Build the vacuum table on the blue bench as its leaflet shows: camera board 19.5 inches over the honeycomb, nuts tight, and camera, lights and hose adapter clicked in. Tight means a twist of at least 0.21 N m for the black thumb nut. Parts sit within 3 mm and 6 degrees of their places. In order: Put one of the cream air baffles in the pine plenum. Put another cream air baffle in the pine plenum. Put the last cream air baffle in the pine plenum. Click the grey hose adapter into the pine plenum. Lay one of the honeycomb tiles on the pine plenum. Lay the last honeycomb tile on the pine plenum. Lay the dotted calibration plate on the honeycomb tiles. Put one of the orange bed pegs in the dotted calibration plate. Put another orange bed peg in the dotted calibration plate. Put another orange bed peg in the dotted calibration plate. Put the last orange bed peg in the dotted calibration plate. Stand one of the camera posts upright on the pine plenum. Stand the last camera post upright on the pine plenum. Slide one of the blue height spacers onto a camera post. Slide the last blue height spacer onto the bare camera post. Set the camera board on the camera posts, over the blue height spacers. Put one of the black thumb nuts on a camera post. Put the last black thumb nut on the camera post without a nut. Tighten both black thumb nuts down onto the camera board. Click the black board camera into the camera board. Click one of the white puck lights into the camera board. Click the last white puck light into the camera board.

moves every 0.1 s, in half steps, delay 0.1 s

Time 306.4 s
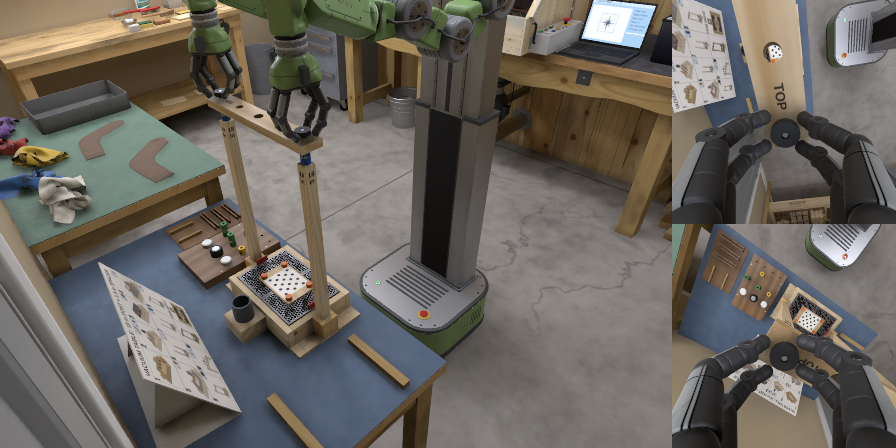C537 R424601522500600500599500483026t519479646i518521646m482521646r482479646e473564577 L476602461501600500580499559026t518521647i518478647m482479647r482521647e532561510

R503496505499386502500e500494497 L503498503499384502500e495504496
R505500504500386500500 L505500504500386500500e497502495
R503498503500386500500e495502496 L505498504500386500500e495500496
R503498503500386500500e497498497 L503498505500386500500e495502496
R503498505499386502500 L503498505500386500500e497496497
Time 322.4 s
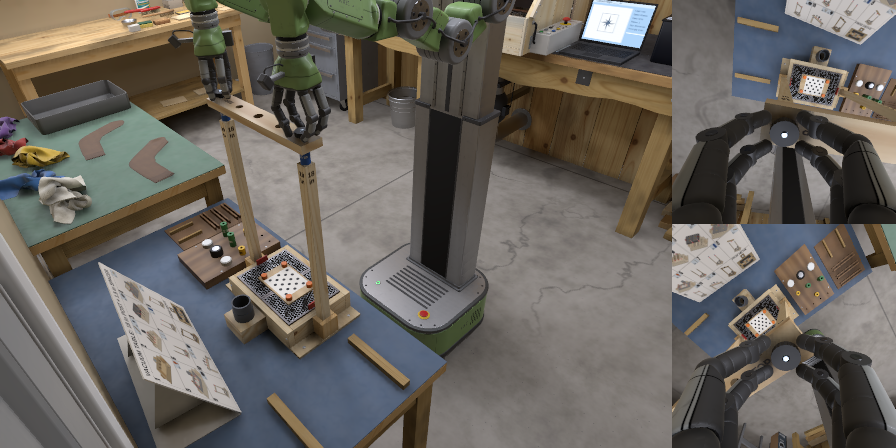C537 R424601522500600500492500600026t518479647i518521647m482521647r482479647e473566576 L476602461500600500422500563025t519520647i518479647m482479647r482521647e533561510

hold
Rt500506500i500494500m500495500r500505500 L503498505t499494500i500505500m500505500r500495500
R503498505 L502498507
Rt500506500m500495500r500505500 Lt500494500i500505500m500506500r500495500
R502498507500502500500t500501500i500498500m500498500r500502500 L502498504499502502500i500505500m500504500r500495500
Rt500507497i500490496m500491497r500509497 Lt500493497i500509497m500509497r500492497
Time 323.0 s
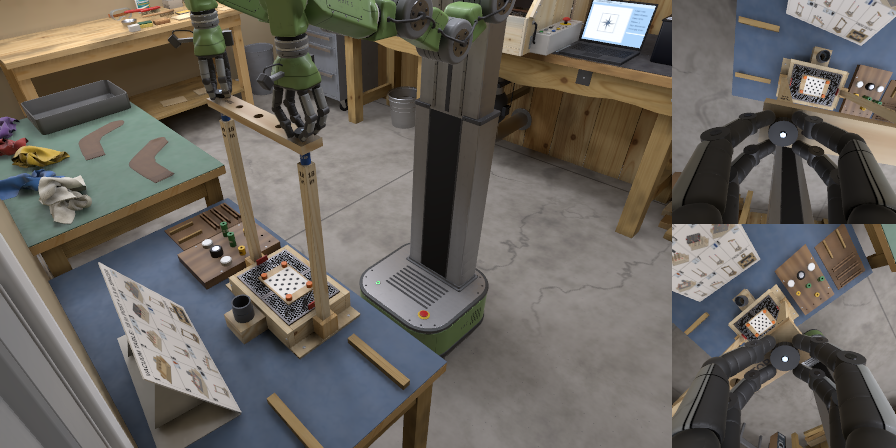C537 R424601522500600500492500600016t518485647i518516647m482517647r482484647e473566577 L476602461501600500422500563016t518515647i518483647m482484647r482517647e532561510

R503498505500506500500t500514494i500481492m500482492r500518492 L505498504500506500500t500489495i500516494m500516493r500484494
R505498504500524500500t500517492i500477489m500477489r500523489 L505498504500522500500t500488495i500515494m500516493
R505498504499544502500t500510496i500485494m500484493r500516493 L503496505500544500500t500493498i500509497m500510496r500491497
R506496505499574502500t500508497i500488495m500487495r500512495 L503496505500576500500t499495498i500507497m500507497r500494497
R506496505500600500500t500506498i500490496m500490496r500509497 L503496505500600500500t499497499i500505498m500504498r500496498
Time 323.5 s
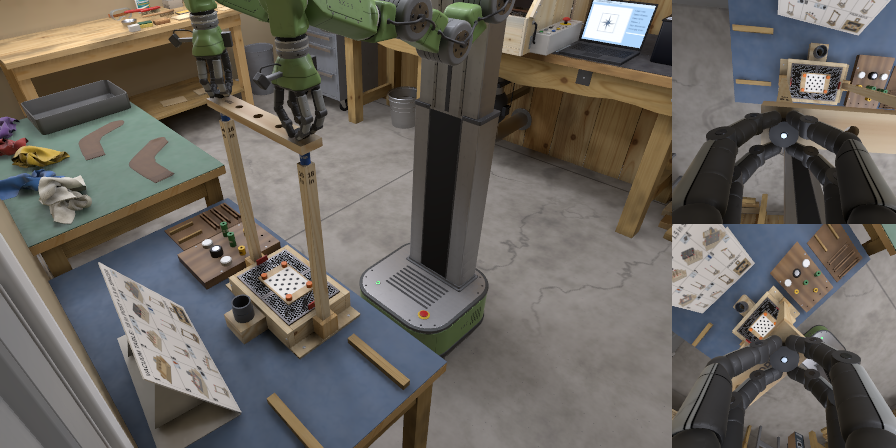C537 R423602522500600500511500599003t519491645i518509645m482510645r482491644e473566577 L476602461500600500435500576004t519509645i518489645m482490645r482510645e532562510

R506496505500610500500t500505498i500492497m500492497r500507498 L503496505500610500500t499498499i500503499m500503499r500498499
R505498504500612500500t499503499i500494498m500494498r500505498e498490499 L503498505500612500500t499499500i500502500m500502500r500499500e492506494
R503498505500612500500t499502499i500497499m500497499r500503499e495502496 L503498505502612501500t499500500i500501500m500501500r500500501e495498496
R505498504498612499500t499501500i500498500m500499500r500502500e495500496 L503498505500612500500i500501500m500501500r500501501e497494495
R505498504500612500500t500501500i500499500r500501500e495502496 L503498505500612500500i500500499m500500499e496496499
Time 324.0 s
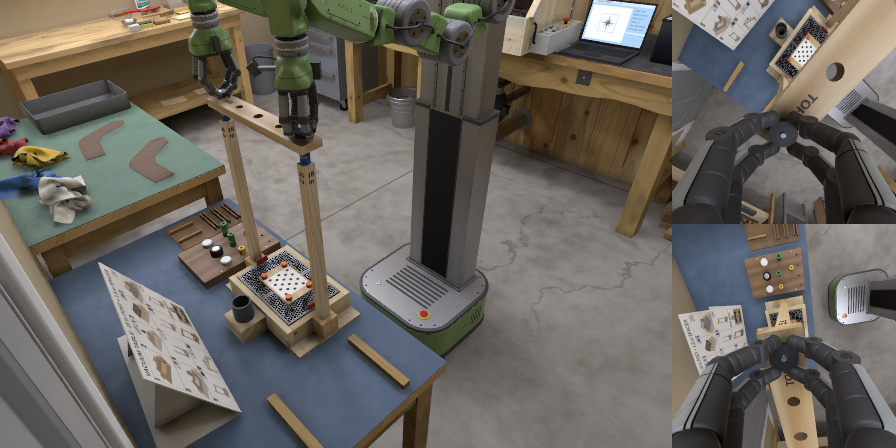C537 R424602523500600500590500543005t519489646i518510645m482511645r482489645e474562578 L476602461500600500530500595007t519510646i518487646m482488646r482511645e532564509

R503500505500612500500t500501500i501500500m501500500r501500500e495500496 L503498505500612500500t500501500r500501500e495496496
R505500504500612500500t500501500i500501500m500501500e497496497 L503498505500614500500
R505500504500612500500t499500500r501500500e495500496 L503498505500614500500m500500501r500501500e494508495
R505500504498612499500r500499500e495502496 L502498504500612500500e495500496
R505500504498612499500i500501500m500501500e495500496 L502498504500612500500t500498499i500503499m500503499r500497499e495496496
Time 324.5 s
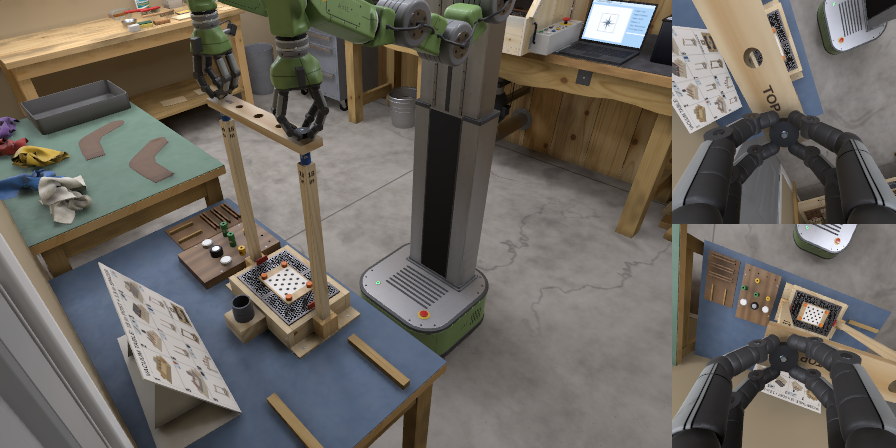C537 R424602523500600500587500451007t519488646i518511646m482512646r482488646e474562578 L476602461500600500596500529008t519511646i518487645m482488645r482513646e532565509

R503500505500614500500e495502496 L503500505500612500500e495496496
R503500505500612500500i500502500e495502496 L505500504500612500500i500502500m500502499r500497499e497496497
R502500504500612500500e496498499 L505498504500612500500
R502500504500612500500i500501500e495500496 L505498504500612500500t499497499i500503499m500503499r500496498e494506495
R505500504498612499500t500501499i501499500m501498500r501501500e495504496 L502500504500612500500i500503499m500503499r500496499e495498496
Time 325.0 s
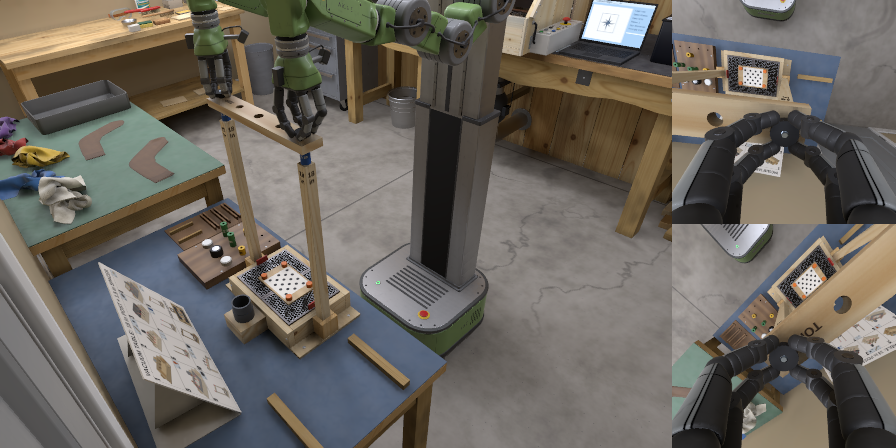C537 R424602523500600500489500401009t518488646i518513646m482514646r482487646e474561578 L476602461500600500564500423007t519511646i518488646m482489646r482513646e532565509

R505498504498612499500t500502499i501497499m501496499r501502499e497504497 L502498504500612500500i500502499m500502499r500497499e497494497
R502500504500614500500t500503499i501496499r501503499e497502497 L503498505500614500500t499498500i500501500r500498500e497496497
R502500504500614500500i501495498m501495498r501504498e497502497 L503498505499614502500t499499500m500501500e497498497
R505498504500612500500t500503499i501496499r501504499e497500497 L503498505499612502500i500500501r500499500
R505498504500612500500i501496499m501496499r501504499e497502497 L503500505500612500500m500501500e494510495
